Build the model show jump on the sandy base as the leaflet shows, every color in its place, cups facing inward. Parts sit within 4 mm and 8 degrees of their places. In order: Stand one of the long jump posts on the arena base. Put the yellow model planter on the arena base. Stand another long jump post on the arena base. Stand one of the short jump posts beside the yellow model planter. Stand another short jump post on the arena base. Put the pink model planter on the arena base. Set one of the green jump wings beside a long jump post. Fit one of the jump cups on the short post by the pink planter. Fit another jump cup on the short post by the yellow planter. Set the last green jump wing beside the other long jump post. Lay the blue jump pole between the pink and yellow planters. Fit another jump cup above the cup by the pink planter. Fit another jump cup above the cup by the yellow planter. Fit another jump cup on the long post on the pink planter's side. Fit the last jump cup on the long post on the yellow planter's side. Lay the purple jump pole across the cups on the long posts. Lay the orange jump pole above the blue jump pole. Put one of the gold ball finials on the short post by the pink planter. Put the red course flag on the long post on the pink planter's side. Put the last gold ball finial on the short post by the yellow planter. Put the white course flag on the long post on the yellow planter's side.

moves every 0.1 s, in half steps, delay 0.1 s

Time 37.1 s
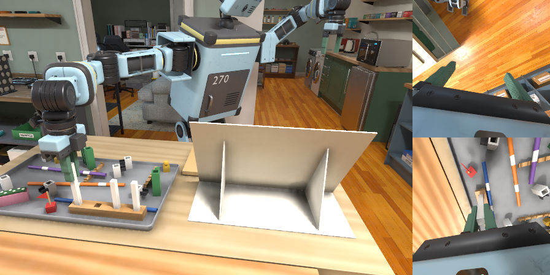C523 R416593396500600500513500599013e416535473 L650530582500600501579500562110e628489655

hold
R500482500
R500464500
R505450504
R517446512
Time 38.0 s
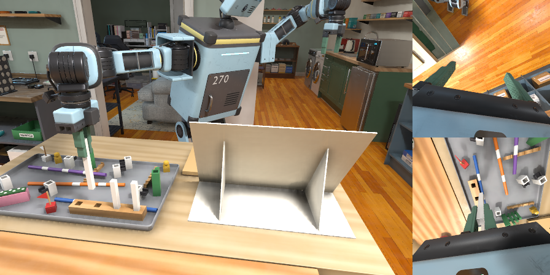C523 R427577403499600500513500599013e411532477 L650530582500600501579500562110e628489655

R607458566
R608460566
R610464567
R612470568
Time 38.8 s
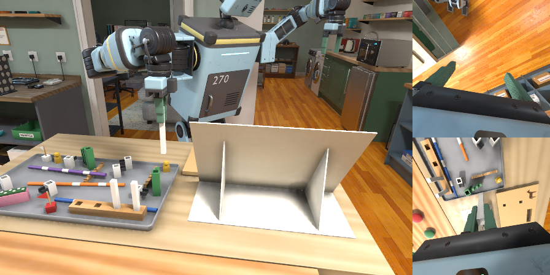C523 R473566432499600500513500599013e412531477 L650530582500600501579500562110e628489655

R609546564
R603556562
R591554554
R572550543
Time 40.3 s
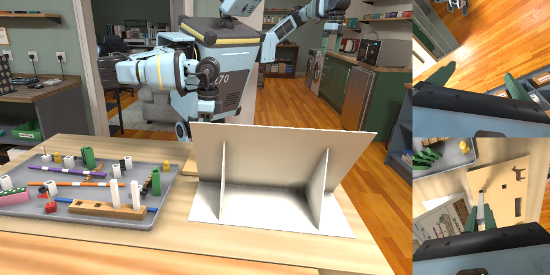C523 R502586451500600501513499599013e427536465 L650530582500600501579500562110e628489655

R493512502
R496514501
R498516499
R500518500
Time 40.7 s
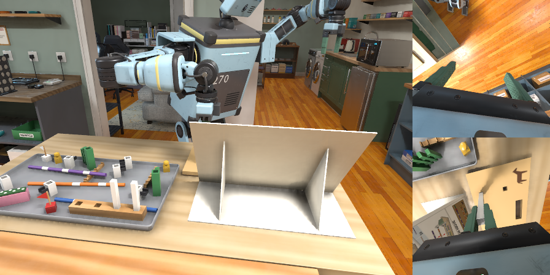C523 R501589451500600501512499599013e426536466 L650530582500600501579500562110e628489655

R500520500
R500518500e500496500
R500510500
hold
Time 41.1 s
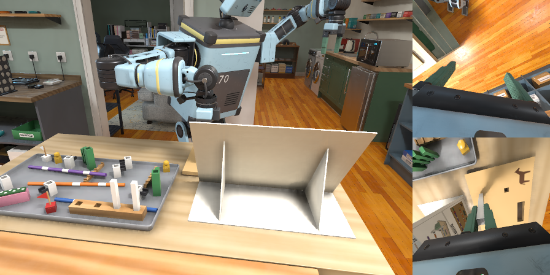C523 R501592451500600501512499599013e426537466 L650530582500600501579500562110e628489655

R500502500
hold
hold
R500502500500500500517
hold
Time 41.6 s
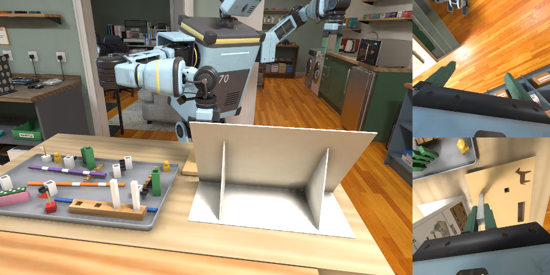C523 R501593451500600501512499599013e426536466 L650530582500600501579500562110e628489655

hold
hold
hold
hold
R500482500
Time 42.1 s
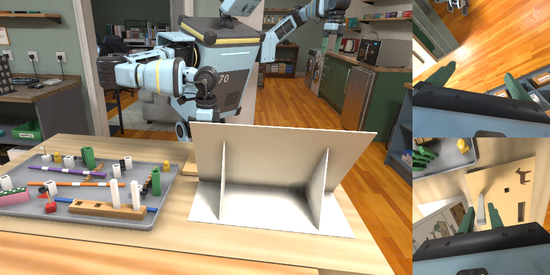C523 R501593451500600501512499599030e426536466 L650530582500600501579500562110e628489655

R500460500
R500438500
R496426499
R484434486
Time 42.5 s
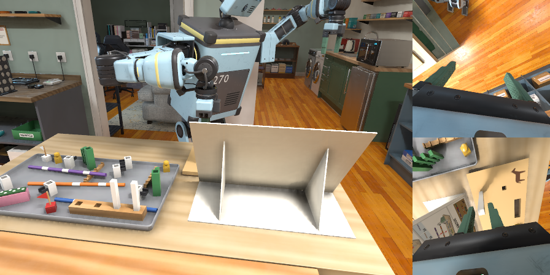C523 R501583451500600501512499599030e426534466 L650530582500600501579500562110e628489655

R467450468
R445458445
R424458426
R411464415
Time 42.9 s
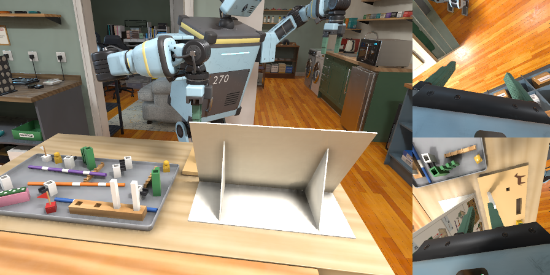C523 R492572442500600501512499599030e422532468 L650530582500600501579500562110e628489655

R407476412
R407498412498502499500
R407520412
R408536410
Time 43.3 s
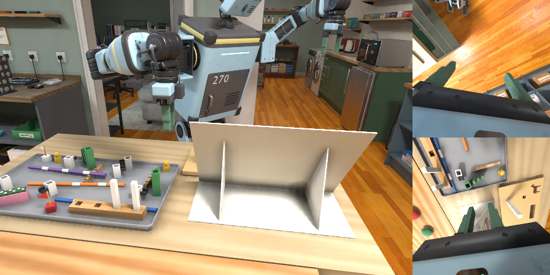C523 R473569423501600501513499599030e417531472 L650530582500600501579500562110e628489655

R410544410497500501500
R411548413
R412546415e517500487
R424544426
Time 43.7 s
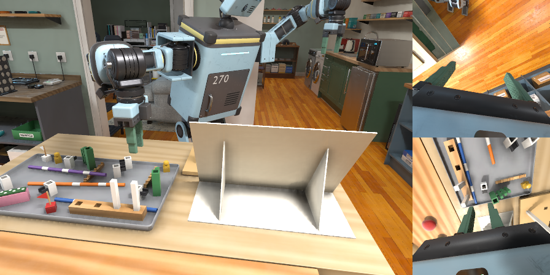C523 R454578404501600501513499599030e417533472 L650530582500600501579500562110e628489655

R439540437
R464542463497500501500
R485540482
R496528494
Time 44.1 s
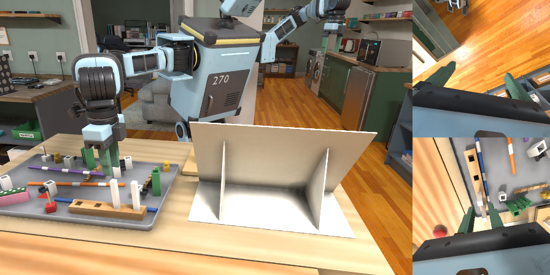C523 R443587393501600500513500599030e422533468 L650530582500600501579500562110e628489655

R499516497
hold
hold
hold
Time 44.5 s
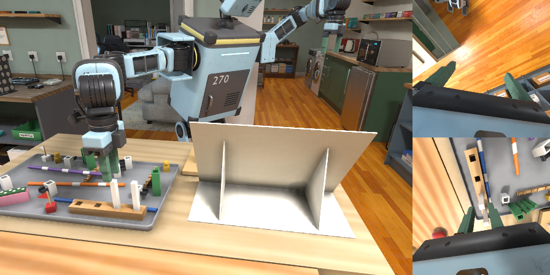C523 R443590393501600500513500599030e423534468 L650530582500600501579500562110e628489655

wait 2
R502514501
R504528501501500503500
R502544501
R501552498
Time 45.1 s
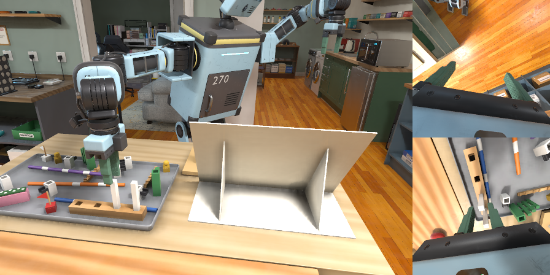C523 R443592393500600500513500599030e423535468 L650530582500600501579500562110e628489655

R500548500
R500536500
R500520500
R500510500
